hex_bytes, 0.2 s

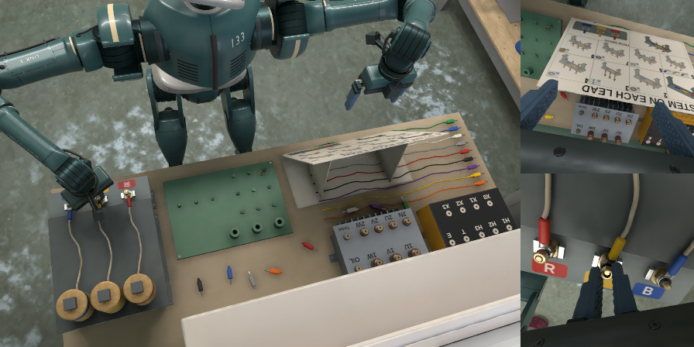R -316 1067 357, -3 100 9, -73 4 -69, 12. L 366 806 543, 0 100 0, 97 0 25, 110. Base. Camera 1987, 11 92 38, 99 -11 0

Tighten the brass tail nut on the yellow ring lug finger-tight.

7FF801800812812D2BEE7800800800800800800000800800800
